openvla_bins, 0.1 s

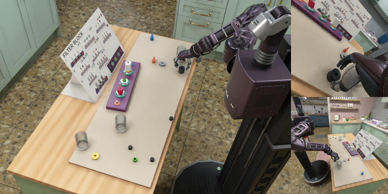R 192 -159 1676, -3 67 74, -91 -33 26, 43, tips 12 12 104, 20 67 105, 5 67 105, -8 34 55, -18 33 50. Base. Camera 1168, 4 -68 -74

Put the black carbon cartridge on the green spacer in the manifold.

128 130 130 128 128 128 135 128 128 128 128 128 128 128 128 128 128 128 128 128 128 128 128 128 128
